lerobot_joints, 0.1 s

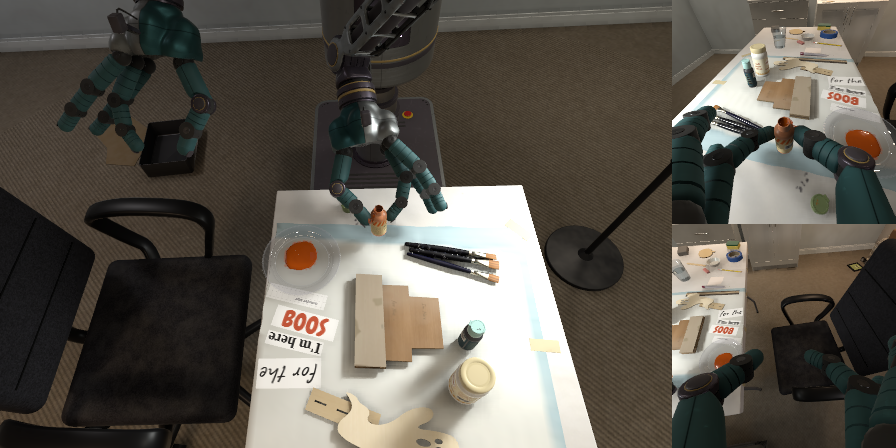R joints 45 26 14 138 -7 -36 60, 636 -444 273, 74 -10 -67, -13 -99 0, 70, tips 0 -51 232, 37 164 206, 0 48 235, -37 161 210. L joints -6 82 15 117 32 -89 62, 689 -32 92, 85 16 -50, 16 -99 -5, 26, tips 0 29 231, 37 -124 232, 0 -25 233, -37 -124 232. Torso joints 181. Camera 1168 -69 808, -53 -6 -84, -2 100 -6
{"right_j1.pos": 45.2, "right_j2.pos": 26.0, "right_j3.pos": 13.7, "right_j4.pos": 137.9, "right_j5.pos": -6.7, "right_j6.pos": -36.2, "right_j7.pos": 60.3, "right_grip.pos": 35, "right_thumb_x.pos": 0.0, "right_thumb_y.pos": -50.6, "right_thumb_z.pos": 232.0, "right_index_x.pos": 36.8, "right_index_y.pos": 164.0, "right_index_z.pos": 206.4, "right_middle_x.pos": 0.0, "right_middle_y.pos": 48.2, "right_middle_z.pos": 234.6, "right_ring_x.pos": -36.8, "right_ring_y.pos": 160.9, "right_ring_z.pos": 209.7, "left_j1.pos": -6.4, "left_j2.pos": 82.2, "left_j3.pos": 14.8, "left_j4.pos": 116.9, "left_j5.pos": 32.1, "left_j6.pos": -89.4, "left_j7.pos": 62.0, "left_grip.pos": 13, "left_thumb_x.pos": 0.0, "left_thumb_y.pos": 29.1, "left_thumb_z.pos": 230.5, "left_index_x.pos": 36.8, "left_index_y.pos": -124.3, "left_index_z.pos": 232.3, "left_middle_x.pos": 0.0, "left_middle_y.pos": -25.4, "left_middle_z.pos": 233.4, "left_ring_x.pos": -36.8, "left_ring_y.pos": -124.3, "left_ring_z.pos": 232.3, "t1.pos": 181.2}

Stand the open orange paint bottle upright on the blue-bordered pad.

{"right_j1.pos": 45.2, "right_j2.pos": 26.0, "right_j3.pos": 13.7, "right_j4.pos": 137.9, "right_j5.pos": -6.7, "right_j6.pos": -36.2, "right_j7.pos": 60.3, "right_grip.pos": 35, "right_thumb_x.pos": 0.0, "right_thumb_y.pos": -51.3, "right_thumb_z.pos": 231.9, "right_index_x.pos": 36.9, "right_index_y.pos": 164.0, "right_index_z.pos": 206.3, "right_middle_x.pos": 0.0, "right_middle_y.pos": 48.8, "right_middle_z.pos": 234.5, "right_ring_x.pos": -36.9, "right_ring_y.pos": 165.0, "right_ring_z.pos": 205.7, "left_j1.pos": -6.4, "left_j2.pos": 84.9, "left_j3.pos": 13.8, "left_j4.pos": 114.6, "left_j5.pos": 31.4, "left_j6.pos": -89.9, "left_j7.pos": 62.6, "left_grip.pos": 6, "left_thumb_x.pos": 0.0, "left_thumb_y.pos": 9.9, "left_thumb_z.pos": 223.4, "left_index_x.pos": 36.9, "left_index_y.pos": -125.0, "left_index_z.pos": 232.5, "left_middle_x.pos": 0.0, "left_middle_y.pos": 5.6, "left_middle_z.pos": 220.4, "left_ring_x.pos": -36.9, "left_ring_y.pos": -125.0, "left_ring_z.pos": 232.4, "t1.pos": 181.2}
